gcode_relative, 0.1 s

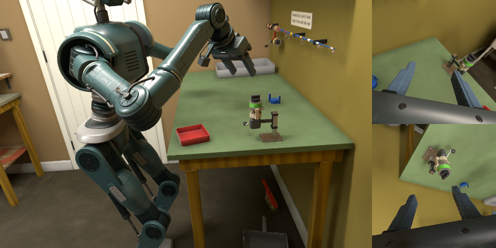R 510 -155 295, 39 45 -81, -78 62 -3, 62. L 507 177 286, 71 -48 -52, -58 -82 -3, 64. Base. Camera 483 -991 503, -18 90 -41, 98 15 -10

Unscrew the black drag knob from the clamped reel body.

T1 G91 G1 X6.7 Y13.7 Z-4.4 A-2.4 B2.8 C-1.5 S61.7
T2 G91 G1 X-6.0 Y-3.1 Z-8.6 A0.8 B2.1 C3.3 S63.8
